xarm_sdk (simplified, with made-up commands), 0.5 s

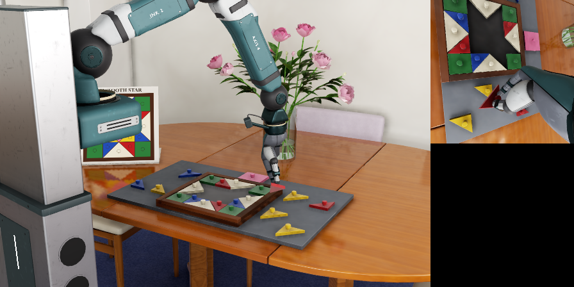R 505 -212 812, -31 -50 -81, 52 62 -59, 4, tips 15 32 124, 16 58 126, 7 43 70. Base. Camera -628 -1034 1338, 70 65 -29, 68 -73 -1
arm.set_servo_cartesian([504.5, -212.1, 811.5, -144.1, 4.0, 142.7])
arm.set_gripper_position(32)
arm.move_thumb(15.1, 32.2, 124.2)
arm.move_index(15.7, 58.3, 125.9)
arm.move_middle(6.6, 43.3, 69.6)
base.move(0.0, 0.0, 0.0)

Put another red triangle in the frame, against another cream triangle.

arm.set_servo_cartesian([515.1, -136.9, 800.2, -152.2, -17.6, 195.8])
arm.set_gripper_position(4)
arm.move_thumb(15.9, 35.5, 123.5)
arm.move_index(16.7, 54.7, 124.9)
arm.move_middle(6.6, 43.3, 69.8)
base.move(0.3, 0.0, 0.0)
